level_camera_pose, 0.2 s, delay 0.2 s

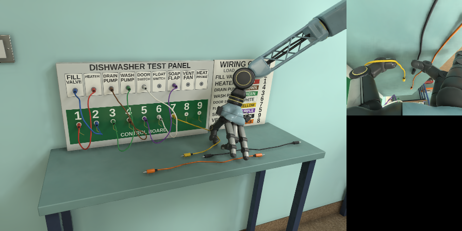R 196 434 857, -28 94 -21, 38 -9 -92, 33, tips 0 -30 158, 30 124 157, 0 27 160, -30 125 157. Camera 450, 1 34 94, 100 -3 0
R549608464472594479538491408033t500500500i500500500m500500500r500500500

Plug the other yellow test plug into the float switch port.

R548605463471594479538491408031t500502500
